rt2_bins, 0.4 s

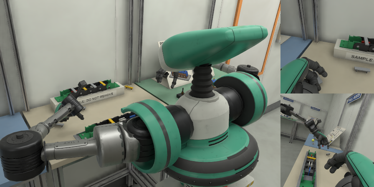R 487 -257 1027, -26 54 -80, 28 83 47, 69, tips 15 5 125, 23 89 125, 6 89 126, -10 40 66, -22 39 59. L 552 223 957, 33 -51 -79, -85 -53 -1, 48, tips 15 -3 125, 15 -90 125, 6 -43 74, -10 -40 66, -21 -39 60. Base. Camera -386 555 1562, 72 -53 -45, -58 -81 4

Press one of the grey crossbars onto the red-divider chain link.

0 128 128 128 128 128 128 71 128 128 128 128 128 128 128 128 128 128 128 128 128 128 128 156 176 113 128 129 173 127 128 128 128 128 128 128 128 128 128 128 128 128 128 128 128 128 128 128
